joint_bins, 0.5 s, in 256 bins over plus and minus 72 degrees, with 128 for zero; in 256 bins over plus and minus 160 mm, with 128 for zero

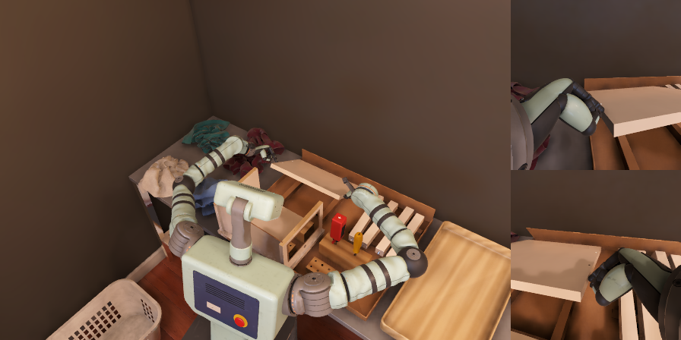R joints 87 71 -64 103 92 -61 114, 627 -147 159, 3 69 -72, 89 -34 -29, 0, tips 18 37 68, 14 45 106, 5 36 63. L joints 76 60 -44 69 123 -59 44, 701 202 163, -9 -75 -65, -100 6 7, 0, tips 18 -37 67, 14 -41 105, 5 -37 62. Torso joints 140. Base. Camera -439 -452 1373, 60 40 -69, 48 -87 -9

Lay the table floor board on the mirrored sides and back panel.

121 117 124 109 154 124 113 0 128 128 128 130 128 128 128 128 128 118 121 128 123 125 132 119 0 128 128 128 127 123 130 128 128 128 128 128 128 128
